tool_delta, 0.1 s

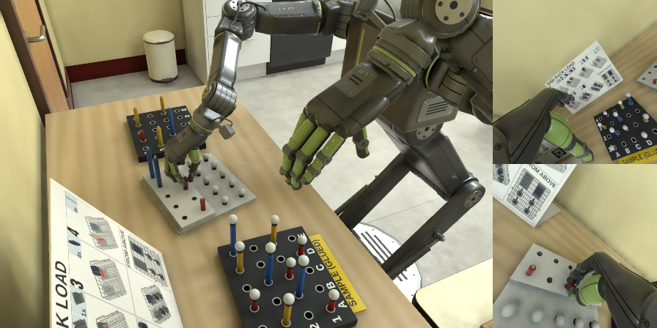R -150 623 742, 1 100 0, -92 1 -39, 5, tips 15 35 125, 24 53 126, 7 58 126, -10 40 66, -21 39 60. L 110 318 419, 0 100 0, 93 0 38, 96, tips 15 12 123, 21 -106 124, 4 -106 125, -13 -107 122, -28 -104 102. Base. Camera 678, 0 61 79, 100 0 0

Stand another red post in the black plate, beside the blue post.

R496500475500500500495t501504499i499500499m500499499r500500498l500500498 L500500500500500500500 B500500500
